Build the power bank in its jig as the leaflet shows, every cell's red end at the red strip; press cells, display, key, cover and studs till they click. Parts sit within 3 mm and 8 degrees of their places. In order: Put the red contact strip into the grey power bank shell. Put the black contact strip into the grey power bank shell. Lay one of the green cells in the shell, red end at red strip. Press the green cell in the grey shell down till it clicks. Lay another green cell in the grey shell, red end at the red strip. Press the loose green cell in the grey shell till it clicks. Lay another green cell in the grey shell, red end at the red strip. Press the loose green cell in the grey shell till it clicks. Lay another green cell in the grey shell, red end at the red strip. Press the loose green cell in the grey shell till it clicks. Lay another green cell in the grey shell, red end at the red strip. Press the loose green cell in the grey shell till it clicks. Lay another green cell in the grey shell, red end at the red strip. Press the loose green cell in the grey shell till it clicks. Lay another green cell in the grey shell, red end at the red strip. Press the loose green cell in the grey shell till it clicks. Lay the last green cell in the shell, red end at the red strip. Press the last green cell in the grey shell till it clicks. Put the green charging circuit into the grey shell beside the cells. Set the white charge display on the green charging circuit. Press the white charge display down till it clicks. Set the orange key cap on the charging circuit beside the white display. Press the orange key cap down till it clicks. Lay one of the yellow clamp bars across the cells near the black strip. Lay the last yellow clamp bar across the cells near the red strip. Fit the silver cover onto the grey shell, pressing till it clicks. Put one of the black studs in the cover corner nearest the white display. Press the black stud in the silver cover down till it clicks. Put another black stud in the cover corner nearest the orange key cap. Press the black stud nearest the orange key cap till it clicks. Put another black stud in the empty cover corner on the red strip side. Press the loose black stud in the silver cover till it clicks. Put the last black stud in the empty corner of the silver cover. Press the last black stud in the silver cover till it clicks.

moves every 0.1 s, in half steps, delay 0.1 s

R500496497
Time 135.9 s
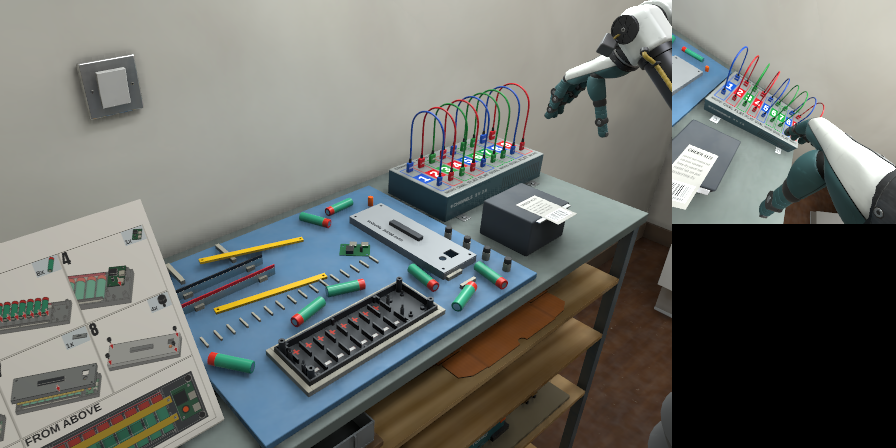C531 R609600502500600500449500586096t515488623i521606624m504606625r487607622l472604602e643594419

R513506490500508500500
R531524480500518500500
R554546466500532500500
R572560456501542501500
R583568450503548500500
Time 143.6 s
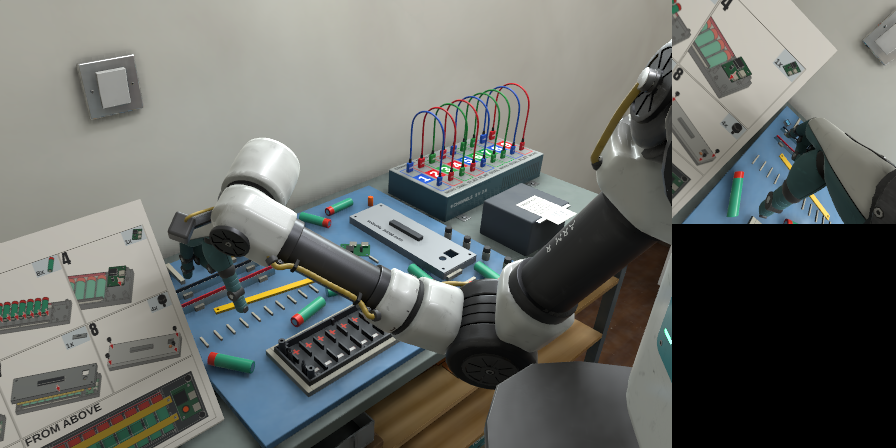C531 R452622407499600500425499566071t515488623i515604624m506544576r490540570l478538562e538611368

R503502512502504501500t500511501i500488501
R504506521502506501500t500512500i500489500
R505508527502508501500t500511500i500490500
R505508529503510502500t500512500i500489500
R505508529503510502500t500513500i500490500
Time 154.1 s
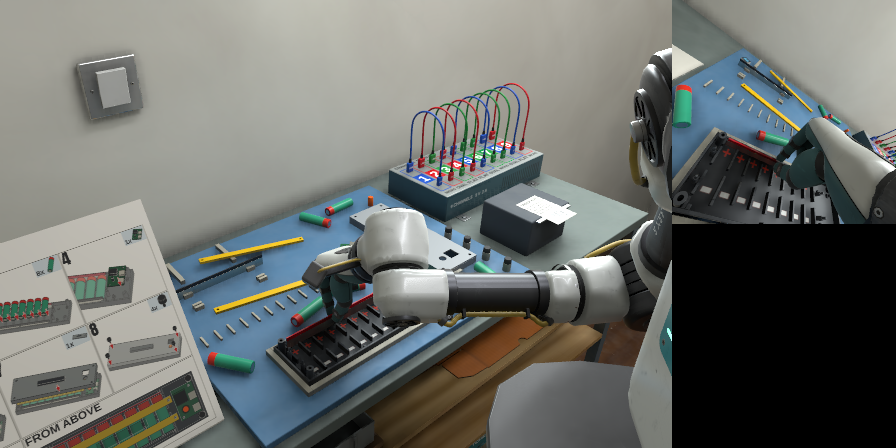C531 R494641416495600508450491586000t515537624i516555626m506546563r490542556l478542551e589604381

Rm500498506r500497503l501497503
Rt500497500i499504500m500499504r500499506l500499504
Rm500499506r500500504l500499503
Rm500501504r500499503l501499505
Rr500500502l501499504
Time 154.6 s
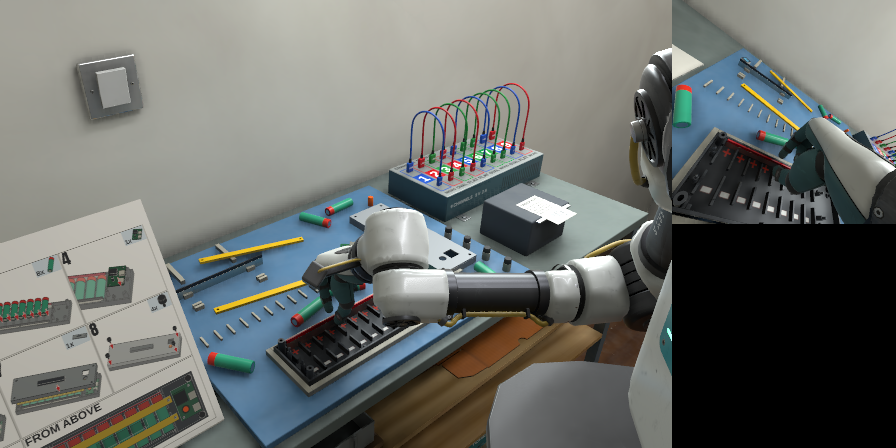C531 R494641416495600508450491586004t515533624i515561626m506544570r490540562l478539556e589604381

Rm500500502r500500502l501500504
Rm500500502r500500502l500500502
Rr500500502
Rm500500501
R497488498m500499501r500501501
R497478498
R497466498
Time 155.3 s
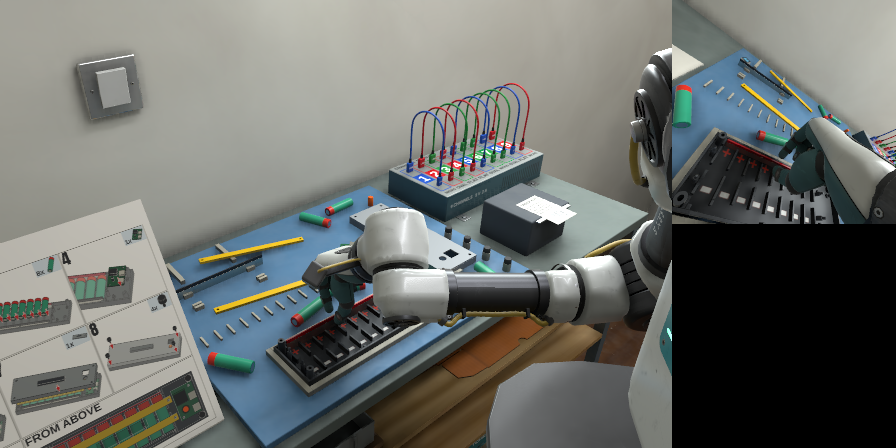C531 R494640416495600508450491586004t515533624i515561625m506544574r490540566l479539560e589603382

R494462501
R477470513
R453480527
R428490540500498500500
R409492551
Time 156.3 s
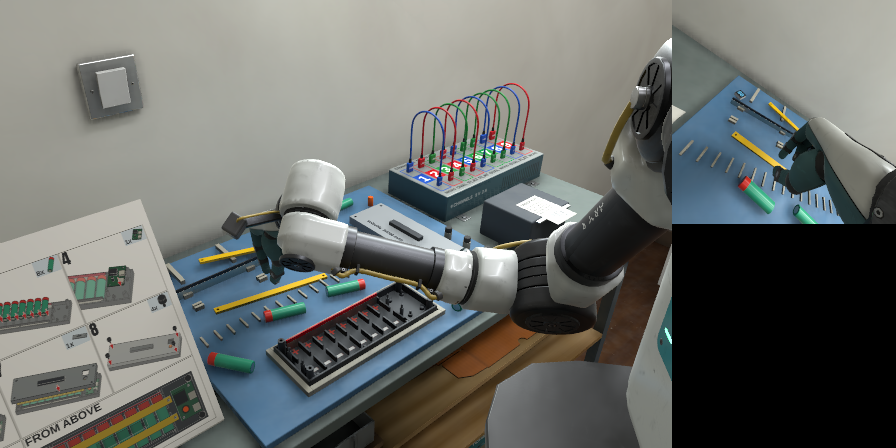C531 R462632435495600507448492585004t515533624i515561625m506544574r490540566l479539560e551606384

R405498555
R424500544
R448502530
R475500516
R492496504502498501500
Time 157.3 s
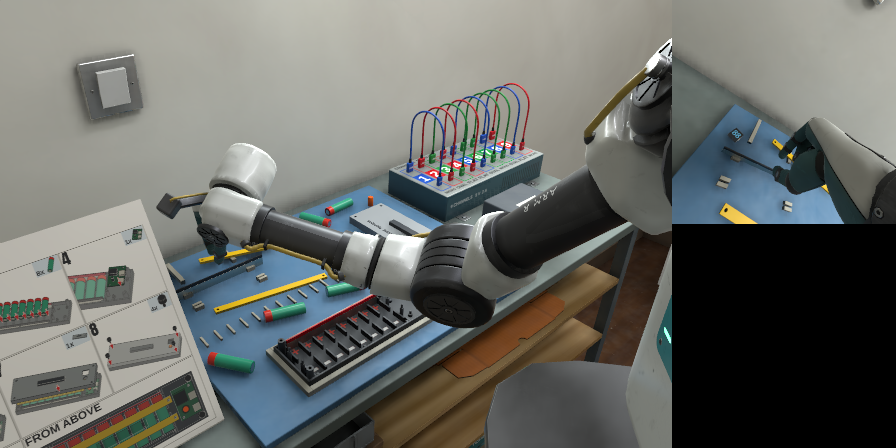C531 R445633445495600508447491584004t515533624i515561625m506544574r490540566l479539560e531601382

hold
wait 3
R506494499
hold
hold
hold
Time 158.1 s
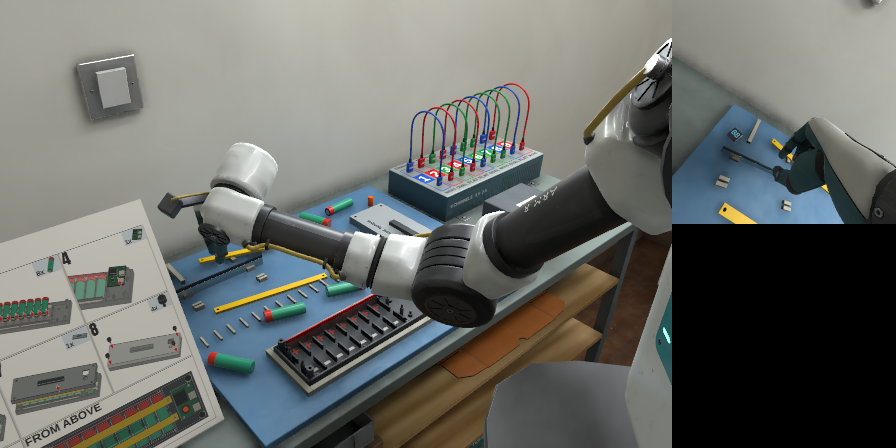C531 R446633445495600508447491584004t515533624i515561625m506544574r490540566l479539560e531601383

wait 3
R501518496
R501538496
R501542496
R501530498
R501520498
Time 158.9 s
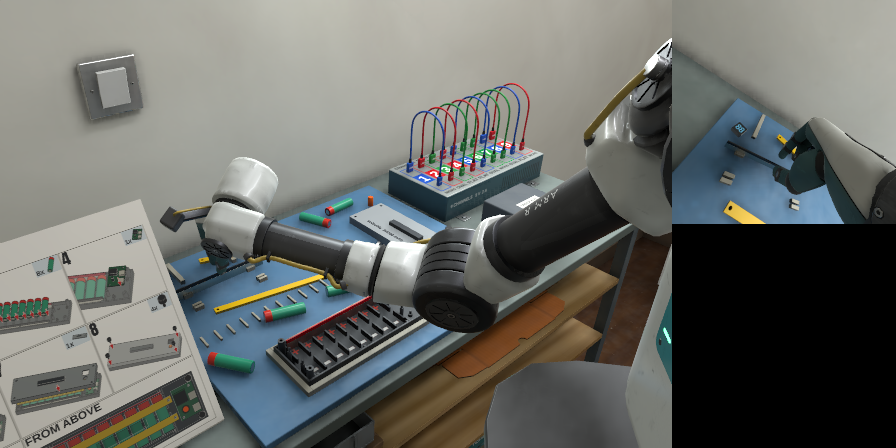C531 R446640445495600508447491584004t515533624i515561625m506544574r490540566l479539560e531602381

R502512497t500503500i500495500
R502504497
Rt500503501i501494500
Rt500503501i501494500
Rt500504500i501495499
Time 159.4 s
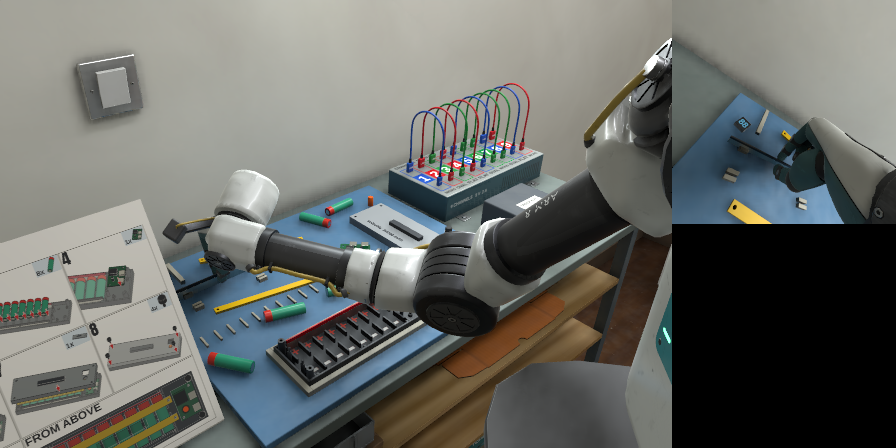C531 R446643445495600508447491584000t515536625i516555626m506544574r490540566l479539560e531602380

Rt500506499i500499499
Rt500502499i500496499
Rt500505499i501491498m500500499r500500499l500500499
Rt501508497i502487496m500500497r500500497l501500497
Rt501510496i502485494
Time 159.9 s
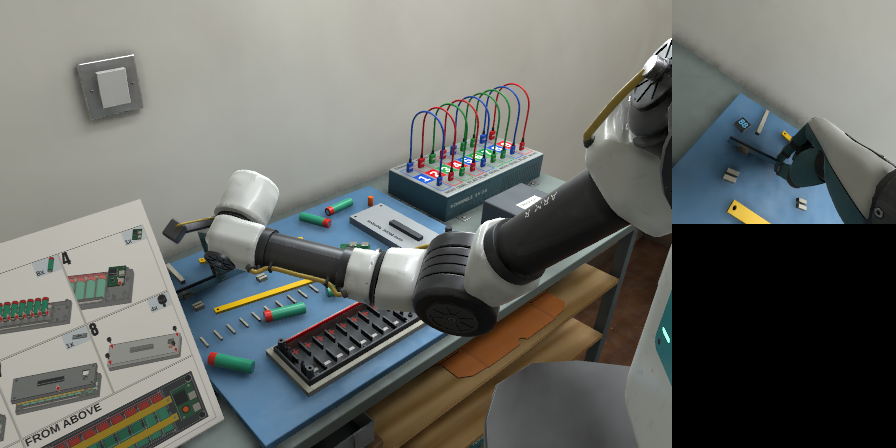C531 R446642445495600508447491584000t515540624i516554626m506544573r490540565l479539559e531602380

Rm500500497r500500497l501500497
Ri502487495m500500497r500500497
R501492496m500500497l500500498
R501484496m500500497r500500497l500500498
R501472496
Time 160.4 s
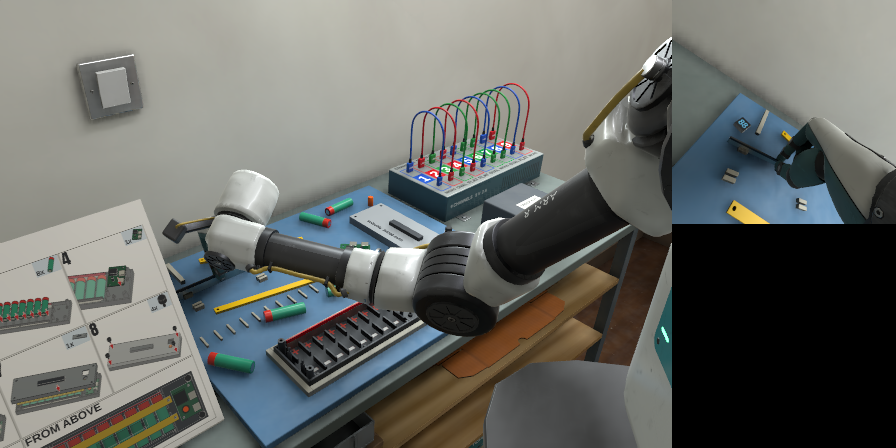C531 R446642445495600508447491584000t515541624i516553626m506544568r490540560l479539555e531602380

R502460497m500500497r500501497l500501498
R512456491
R529456482m500500497l500501498
R554460467m500501498r499501499
R580464451
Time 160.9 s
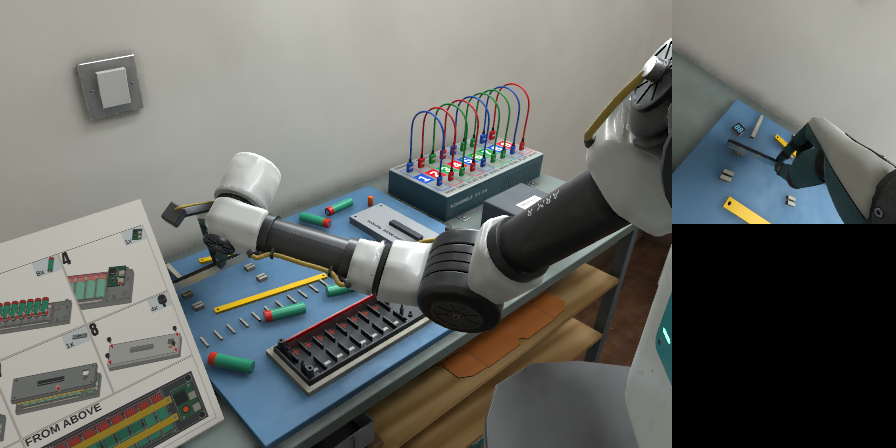C531 R449634443495600508447490584000t515540624i516552626m507544564r490541557l479540552e538603383

R596472440
R600480439t502510497r500501499l500501499
R601488437
R599494436
R601502434
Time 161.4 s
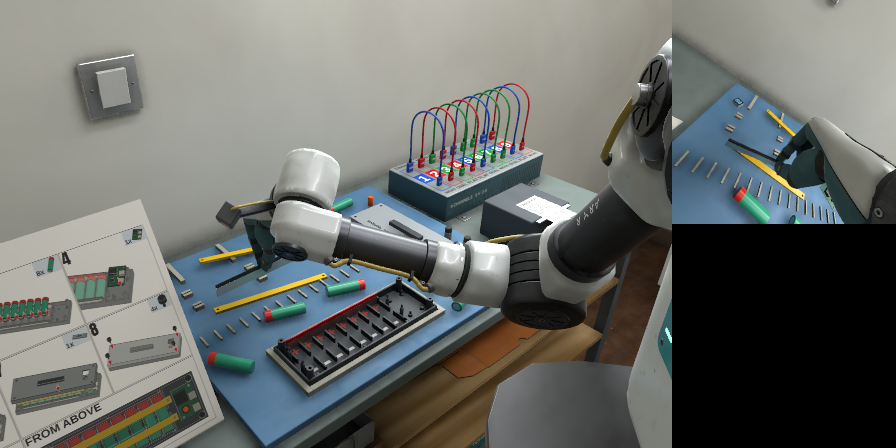C531 R472629429494599508447490584000t515540624i516552626m506545563r490542556l478541551e567605387

R599510436
R586520446
R562524460
R534522476
R513512487
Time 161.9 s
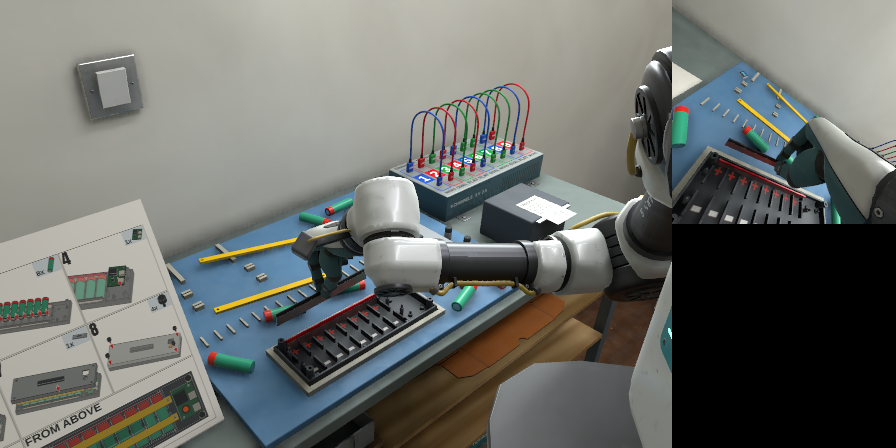C531 R493633417494600508447490584000t515540624i516552626m506545563r490542556l478541551e589599389

hold
hold
hold
hold
hold
R496498499
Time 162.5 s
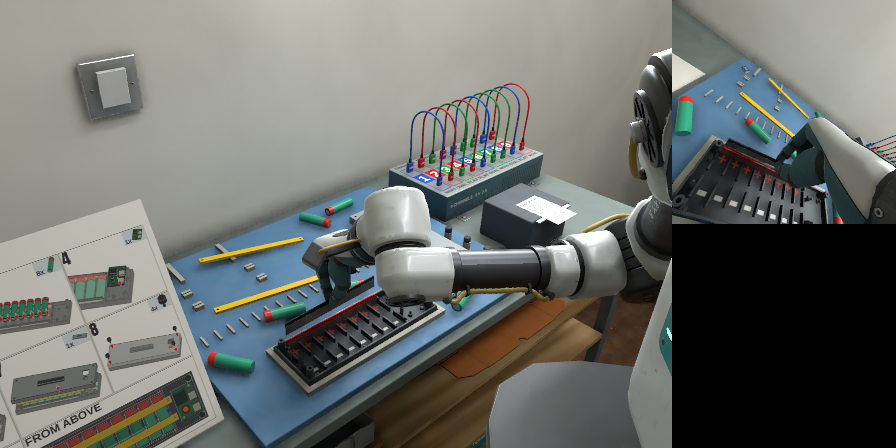C531 R494634416495600508447491584000t515540624i516552626m506545563r490542556l478541551e589599388

R494500498
hold
hold
hold
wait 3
R514496483500504500500
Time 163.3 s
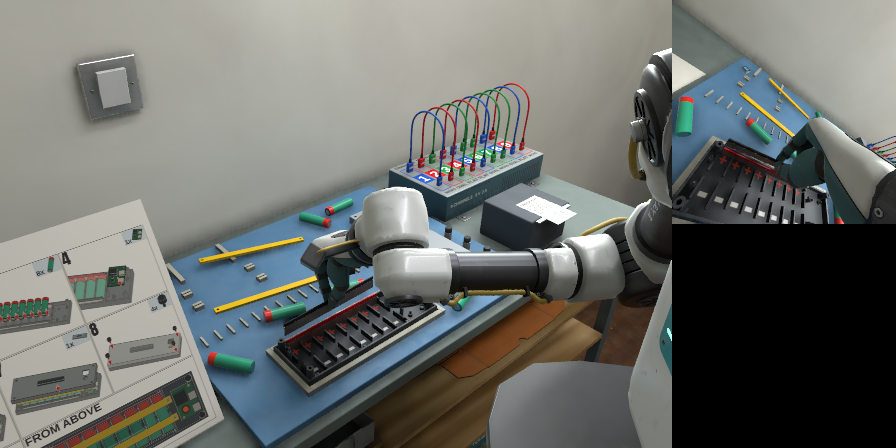C531 R493634416495600508447491584000t515540624i516552626m506545563r490542556l478541551e589600387

R530496465497508500500
R541498451
R541500445500504500500
R534502450
R525504461
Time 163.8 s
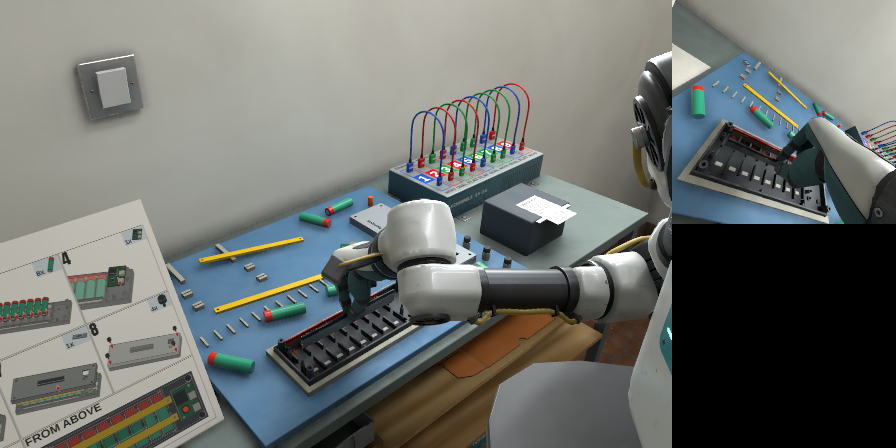C531 R503634405495600507451491586000t515540624i516552626m506545563r490542556l478541551e596603377

R514506476
R507508485
R502508494498500499500
R500508497
R498512499
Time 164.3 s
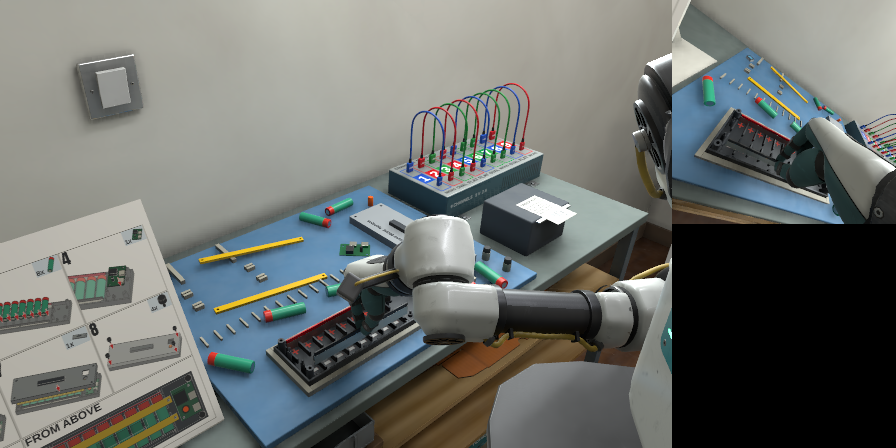C531 R505636403495600507451492587000t515540624i516552626m506545563r490542556l478541551e598605371

R498516496
R498514496
R497508495
R494502495
R494500495
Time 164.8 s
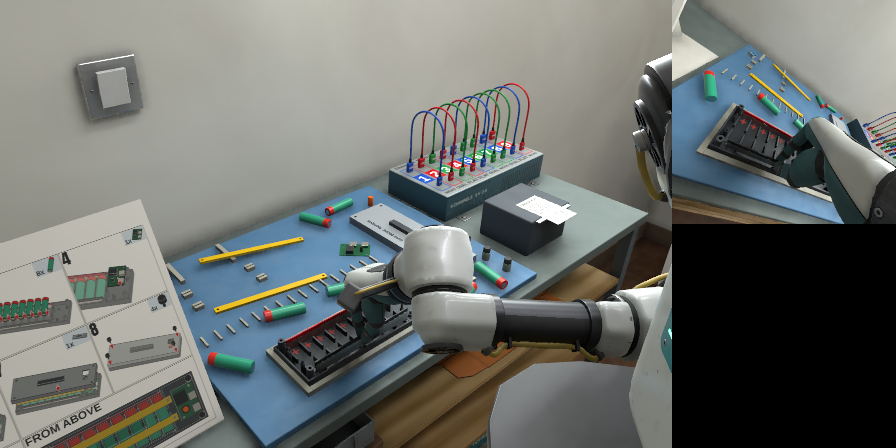C531 R504639402495600507451492587000t515540624i516552626m506545563r490542556l478541551e598606368

hold
R498498499
R500496497
R502496494
R502496491
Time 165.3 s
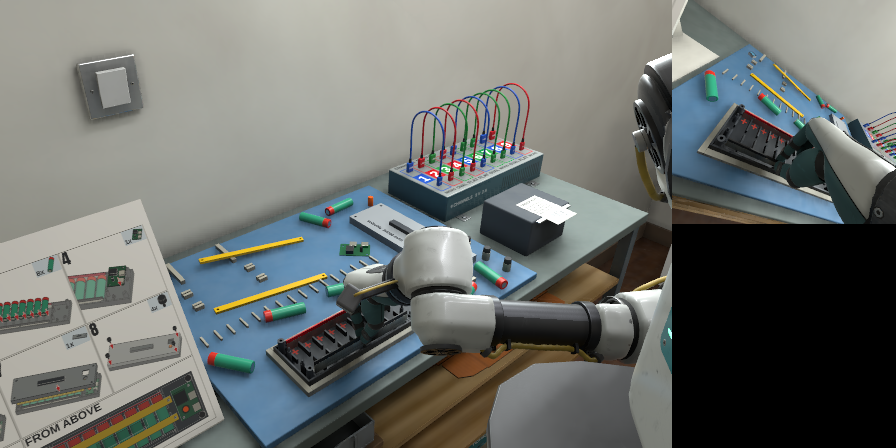C531 R505639402495600507451492587000t515540624i516552626m506545563r490542556l478541551e598606367

R501496493
R499498494
R498502499
R497506500
R496506502
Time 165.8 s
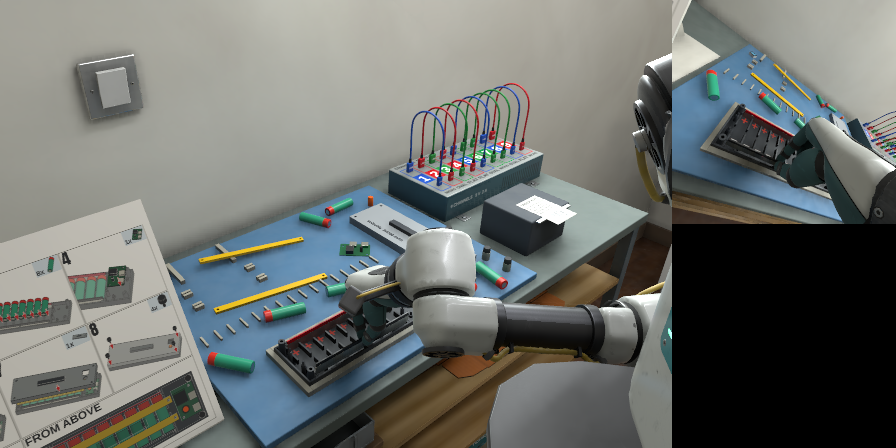C531 R505640402495600507451492586000t515540624i516552626m506545563r490542556l478541551e599607367

hold
hold
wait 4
R497500498t501505499i501494498
Rt500499500i500499500
Rt500498500i500502500
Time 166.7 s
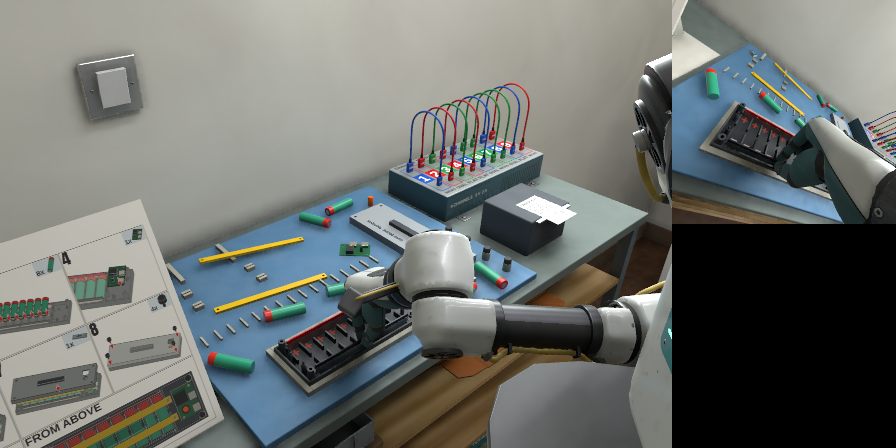C531 R505641402495600507451492587000t515540624i516552626m506545563r490542556l478541551e598607366

Rt500496500i499504500
Rt500494500i499508499m500499503r500499502l500499501
Rt501494500i499511499m500500506r500497503l501497503
Rt500497500i499507499m500499504r500499506l501498505
Ri499503500m500498504r500499504
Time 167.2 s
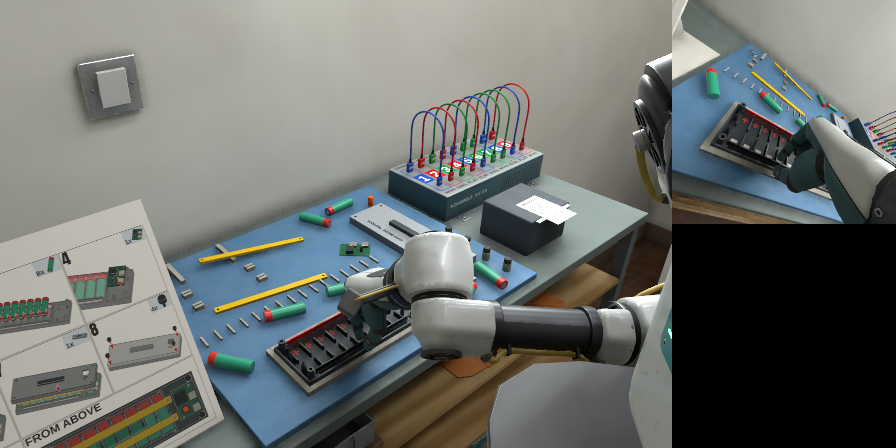C531 R505641402495600507451492587005t515532624i516560625m507544568r490540559l479539553e598607366

Rt500501500i500499500m500499504r500500503l500500502
Ri500499500m500499504r500500502l500500502
Rr500500502
Rm500501502r500500502l501500502
Rr500500502
R498496499r500500502l500500502
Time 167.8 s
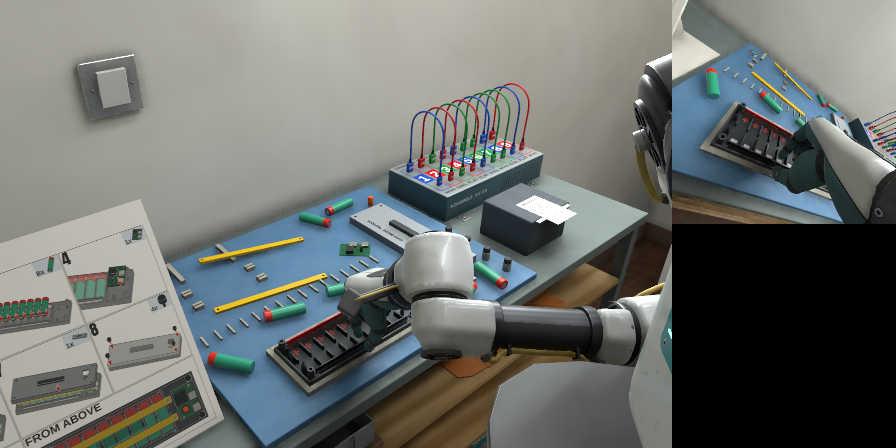C531 R505641402495600507451492587004t515533624i515561625m507543573r490540564l479539558e598607366

R498488499
R498478499
R497460498
R497448498
R497460498
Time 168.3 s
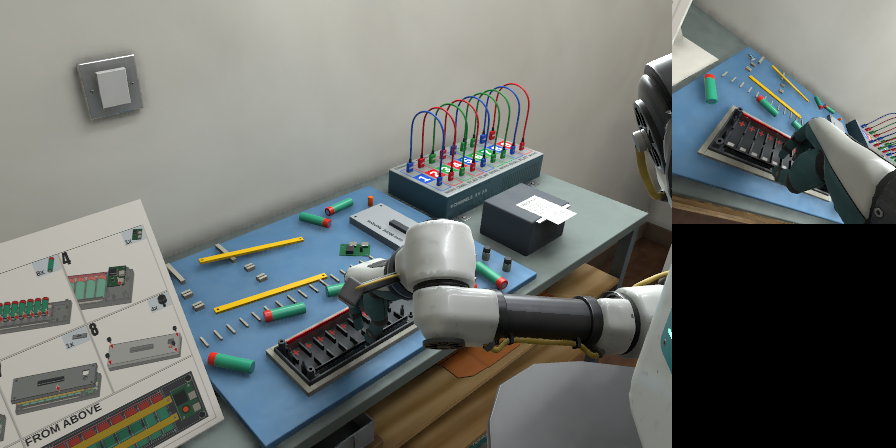C531 R505634402495600507451492587004t515533624i515561625m507543574r490540566l478539559e598605371

hold
R497496498
hold
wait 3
B499496500
B496488499
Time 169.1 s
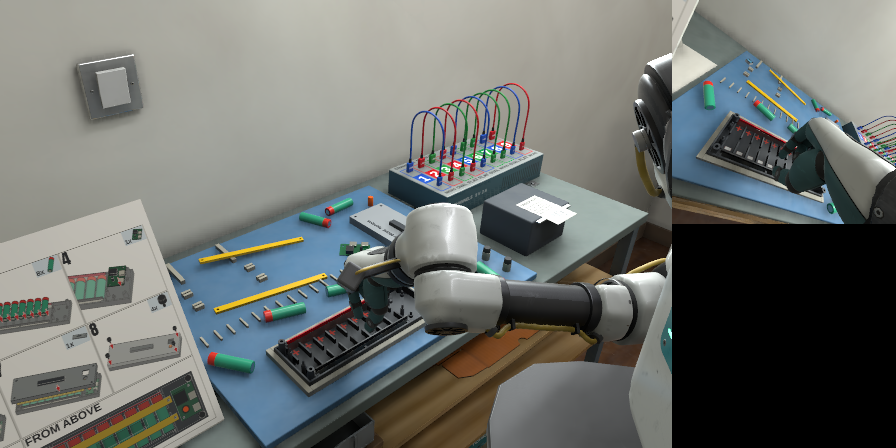C531 R505632402495600507451492587004t515533624i515561625m507543574r490540566l478539559e598604373

B494479499
B492471498
B490466498
B489464498
B489464498
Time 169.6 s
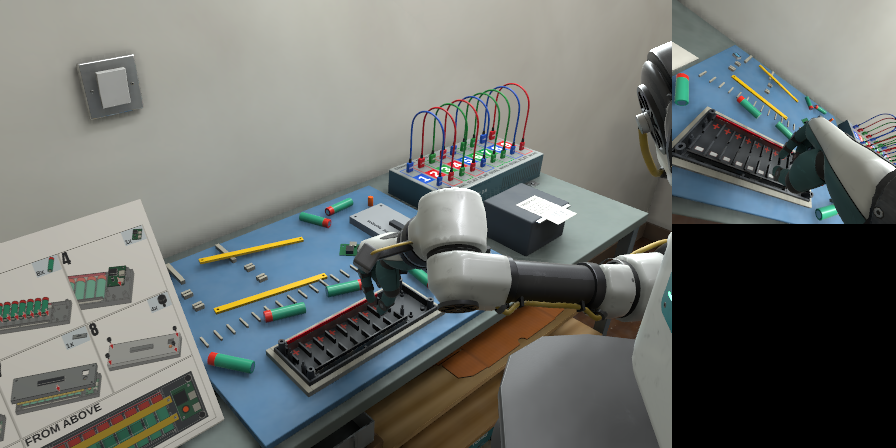C531 R512632416495600507451492587004t515533624i515561625m507543574r490540566l478539559e606604388

B489465498
B491468498
B493474498
B495481498
B497490499
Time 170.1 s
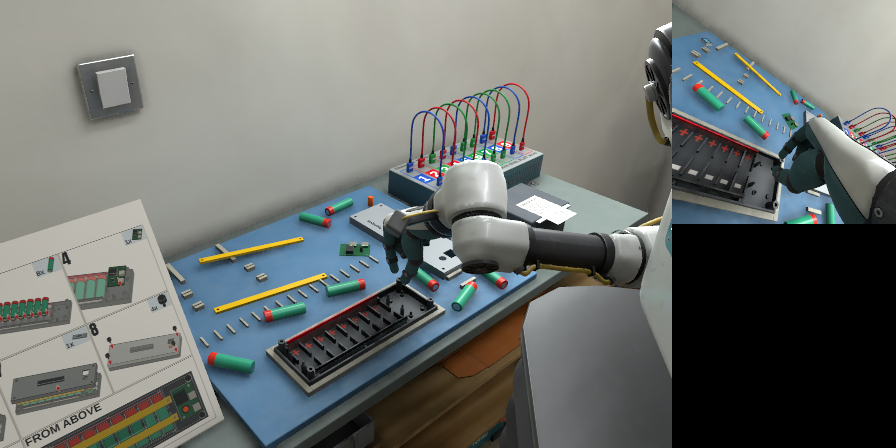C531 R521632432495600507452492587004t515533624i515561625m507543574r490540566l478539559e614605400

hold
hold
hold
hold
hold
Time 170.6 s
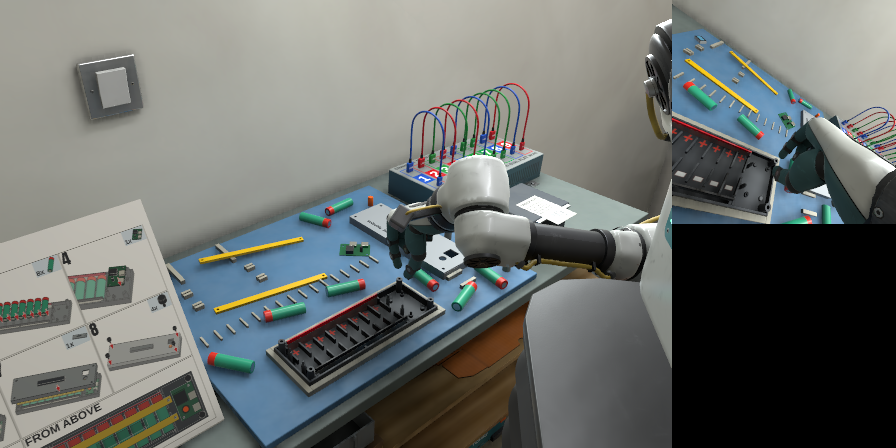C531 R522632432495600507452492587004t515533624i515561625m507543574r490540566l478539559e614605401

R485500526498512499500t500494500i499506500
R468498548497524500500t500493500i499507500
R449498577497538500500i500506500
R439500592496546499500
R435500601497548498500i500501500
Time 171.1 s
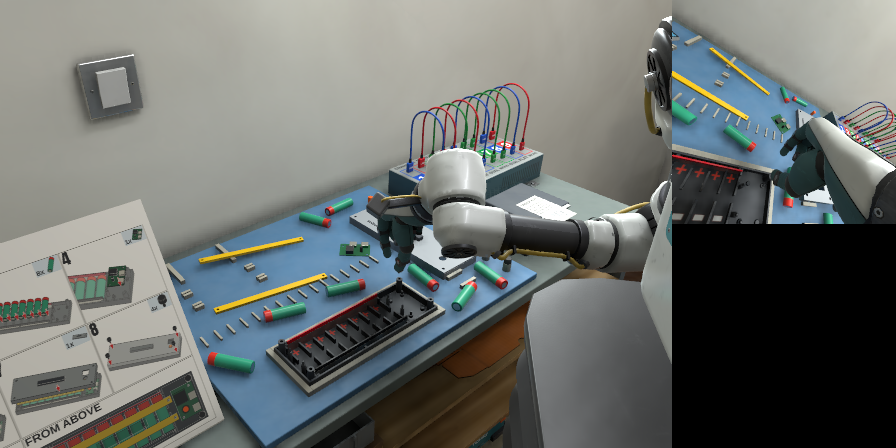C531 R514633446497600505473494596014t515526624i515567625m507544574r490540566l478539559e600606410

R436500603497550498500
R439500602498550499500
R439502602497550500500
R440502601497548500500
R444502596497546500500
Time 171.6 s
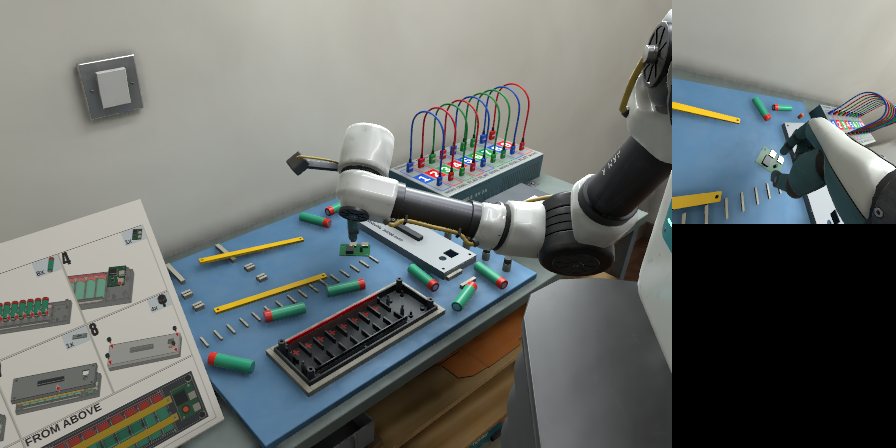C531 R500634469499600502510498599014t515526624i515568625m507544574r490540566l478539559e568605415

R450502585498542499500
R456502574498536499500
R460502565500532500500
R467500556500526500500
R476500542500520500500
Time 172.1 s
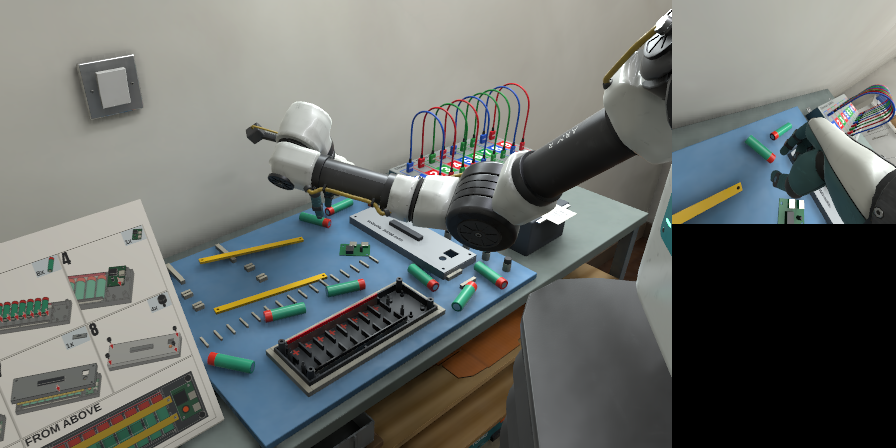C531 R488635489500600500542500591015t515526624i515568625m507544574r490540566l478539559e540593418

R486500522500512500500
R495498506
hold
hold
hold
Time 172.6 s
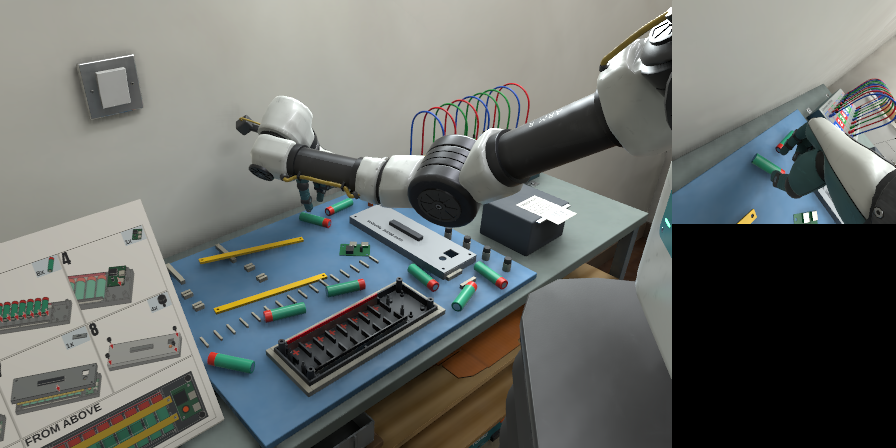C531 R485635494500600499549501587015t515526624i515568625m507544574r490540566l478539559e535588418

hold
hold
R504494495
hold
hold
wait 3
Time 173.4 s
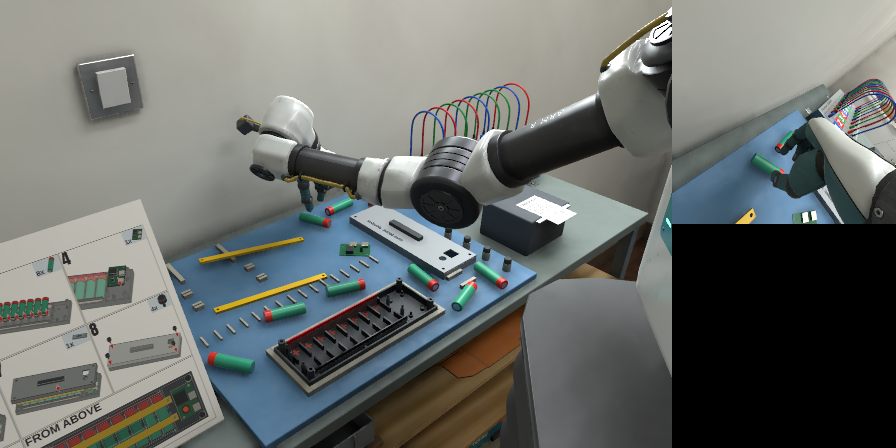C531 R486635494500600499548500587015t515526624i515568625m507544574r490540566l478539559e535588418

hold
R501516498
R498534499
R500540497
R500530497
R502520497
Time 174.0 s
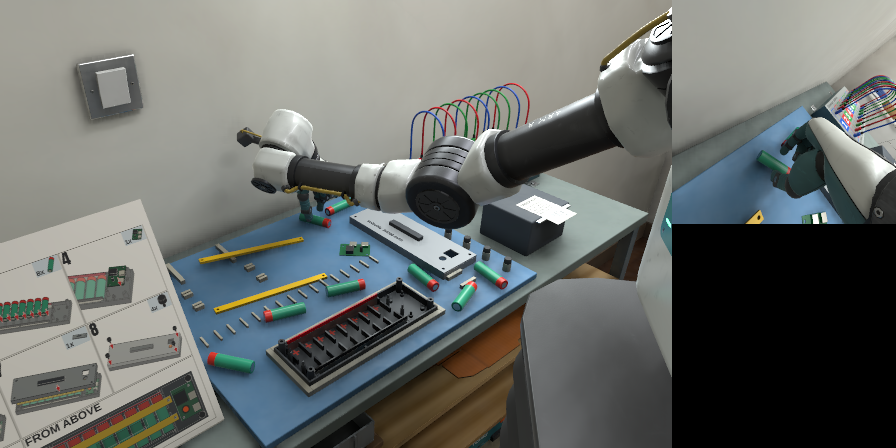C531 R485642494500600499548500587015t515526624i515568625m507544574r490540566l478539559e533588417

R502510497502500501500t500505500i500495500
R502502497
Rt500505500i500495500
Rt500504500i500495500
Rt500504500i501495500
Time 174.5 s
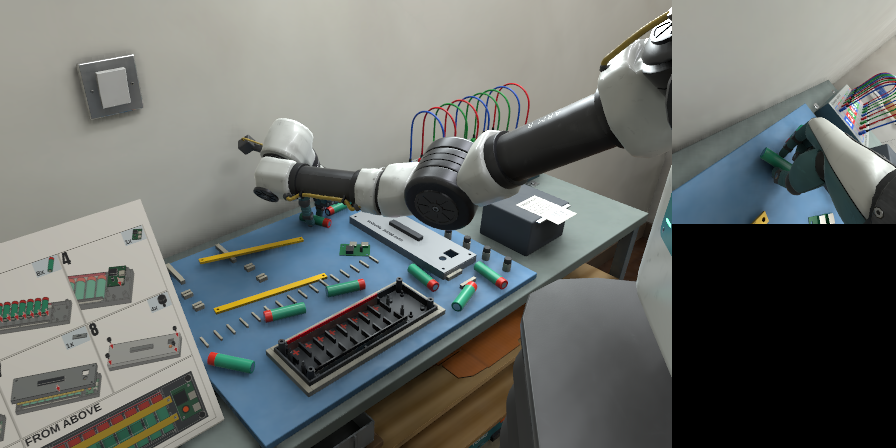C531 R485644494500600500548500587007t515531624i515562626m507544574r490540566l478539559e533588416

Rt500501499i500498499
Rt501505498i501494498m500500499r500500499l501500499
Rt501510497i501491497m500500497r500500497l501500497
hold
R502496497i501491497m500500497r500500497l501500497
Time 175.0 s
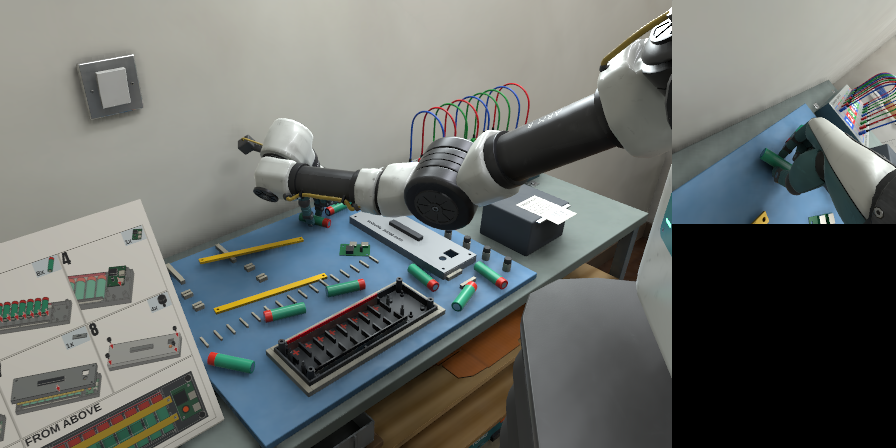C531 R485644494500600500548500587005t515532624i516560625m507544571r490540563l479539557e533588416

Rm500500497r500500497l501501497
Rm500500497r500500497
Rt501510497m500500497r500500497l500500498
Rm500500497r500501497l500500498
R502492497
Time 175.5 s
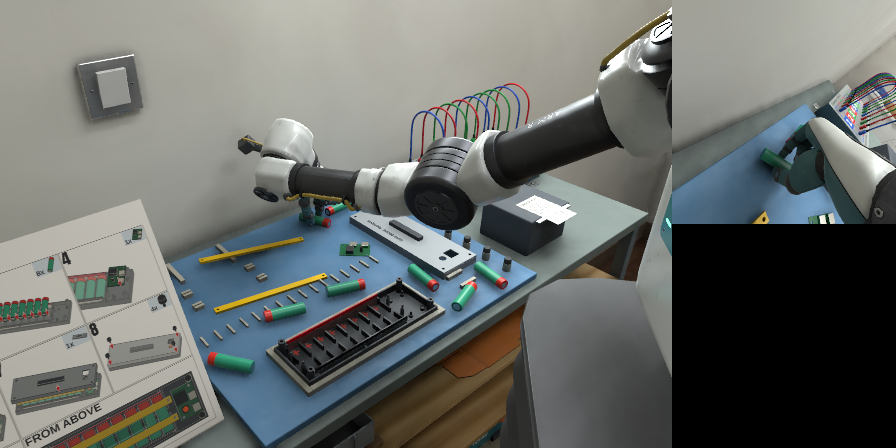C531 R485644494500600500548500587005t515532624i516560625m507544567r490540559l479540553e533588416

R502484497m500500497r500501498l500501498
R501474498
R501462498
R506456489498492499500m500501498r499501499l500501499
R511454476498476496500
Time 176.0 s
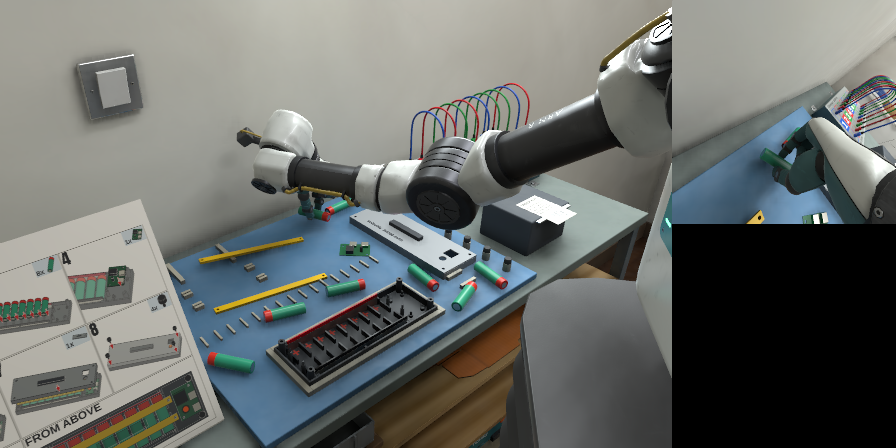C531 R485638493500600500547500588005t515532624i516560625m507544564r490541557l479541551e535589417

R519460459496460495500
R521462446493446492500
R525468438492436491500
R524472433492430491500
R525478431492428491500
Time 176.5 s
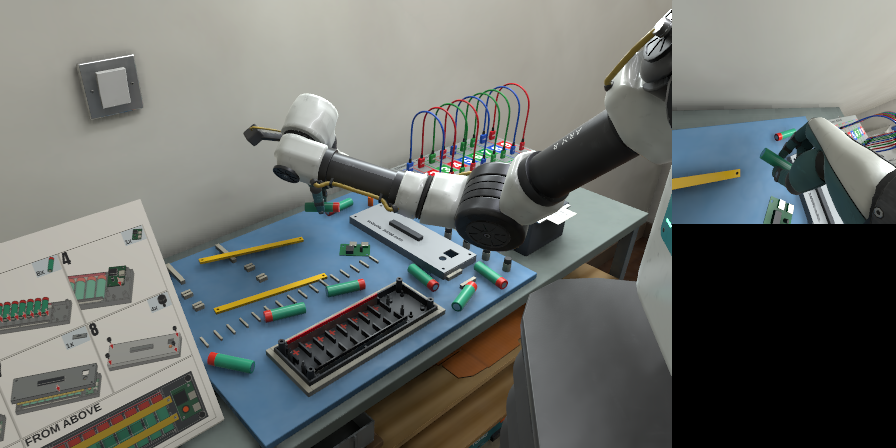C531 R491631481507600497504503600005t515532624i516560625m507545562r490542556l478541551e555600418

R524480430490428490500
R522484431490428490500
R524486430490428490500
R524488430490428490500
R524490430490428490500
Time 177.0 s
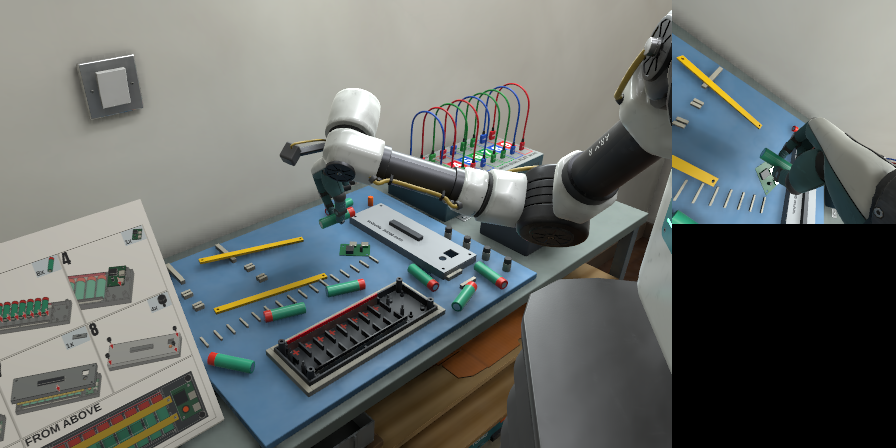C531 R498627463520598498441513580005t515532624i516560625m507545562r490542556l478541551e576600424

R522494431490428490500
R522496431490428490500
R522498429489430491500
R522500429489430491500
R522502429490428490500
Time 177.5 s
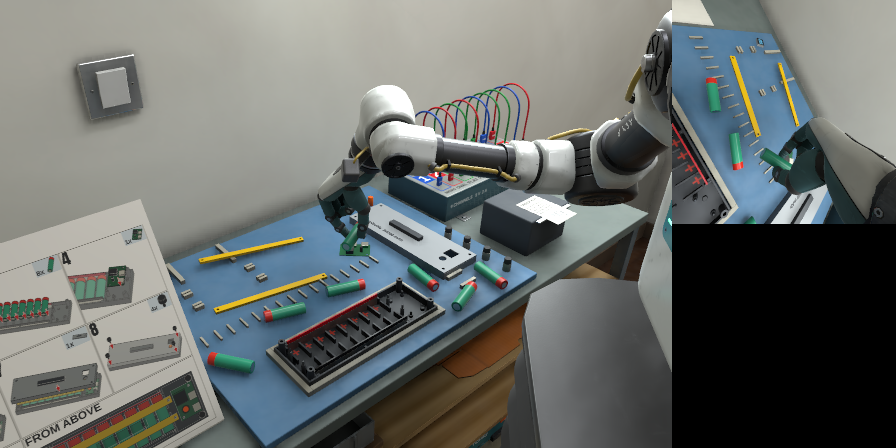C531 R504627448527596505410523536005t515532624i516560625m507545562r490542556l478541551e592588434

R521504430490428490500
R521506430489430491500
R521510430489430491500
R522516429492428491500
R522524429492428491500
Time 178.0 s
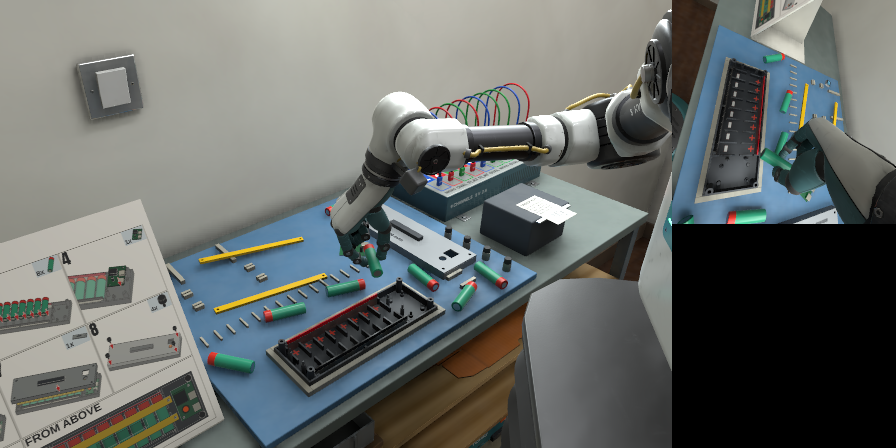C531 R510630431529595515408532476005t515532624i516560625m507545562r490542556l478541551e597582438

R520526435492434491500
R515526448493448492500
R510520465494466495500
R503512482497484498500
hold
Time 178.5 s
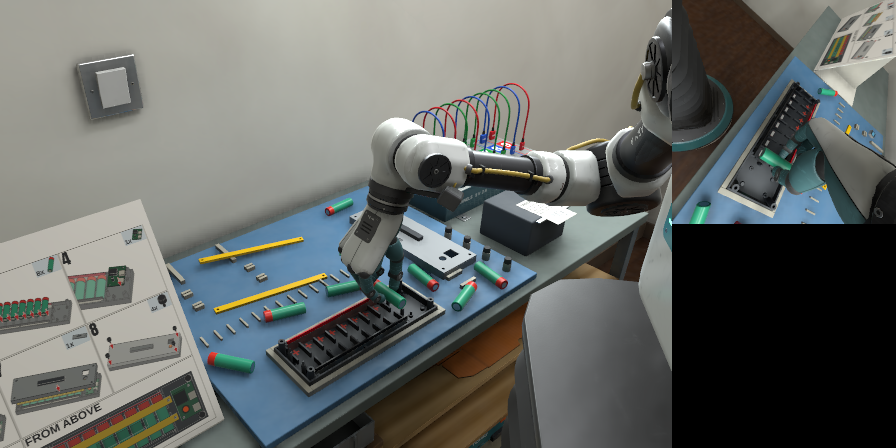C531 R514636420527594521426534442005t515532624i516560625m507545562r490542556l478541551e596594428

hold
hold
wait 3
R496498499
hold
hold
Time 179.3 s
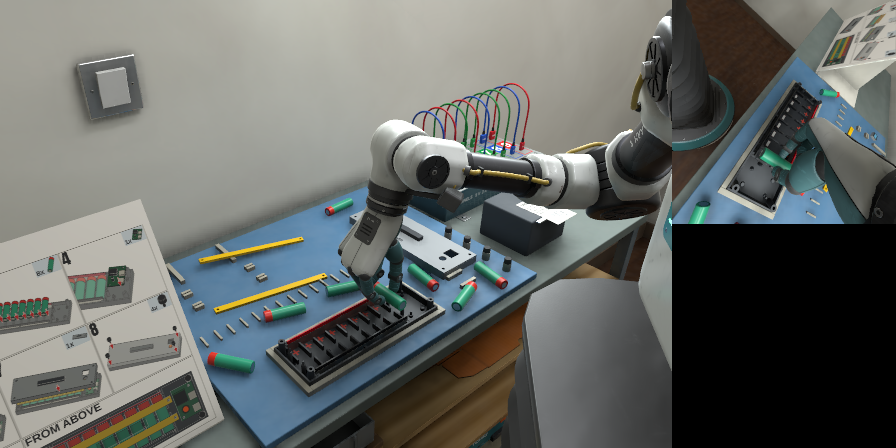C531 R514636421527594521426534442005t515532624i516560625m507545562r490542556l478541551e595594427

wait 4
R501508496
R501518496500502497500
R501522496
R500518497
R500514497
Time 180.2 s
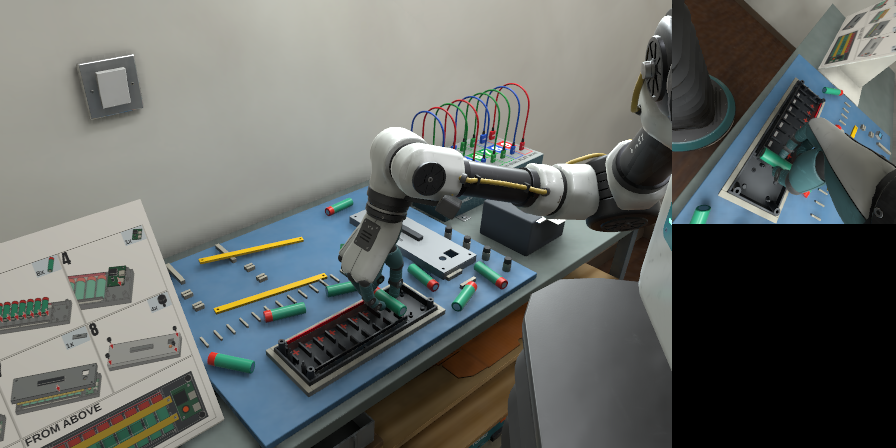C531 R514639420528594521426535443005t515532624i516560625m507545562r490542556l478541551e595598423

R500510497
hold
hold
hold
R498498499t501505499i501496499
Rt501500500i500499500
